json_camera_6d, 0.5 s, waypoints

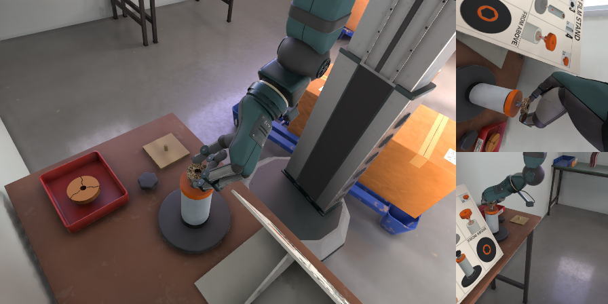R -45 32 447, -82 39 42, 2 75 -66, 19, tips 14 21 125, 15 66 126, 7 44 67. Camera 1329, 12 -64 -76
{"arm": {"position": [-0.045, 0.032, 0.447], "rotation": [0.573, 0.529, 0.626, 0.022, 0.753, -0.657], "gripper": 0.019, "thumb": [0.014, 0.021, 0.125], "index": [0.015, 0.066, 0.126], "middle": [0.007, 0.044, 0.067]}}

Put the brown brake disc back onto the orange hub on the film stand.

{"arm": {"position": [-0.046, 0.037, 0.453], "rotation": [0.573, 0.529, 0.626, 0.023, 0.753, -0.657], "gripper": 0.004, "thumb": [0.014, 0.026, 0.123], "index": [0.015, 0.060, 0.124], "middle": [0.007, 0.044, 0.067]}}
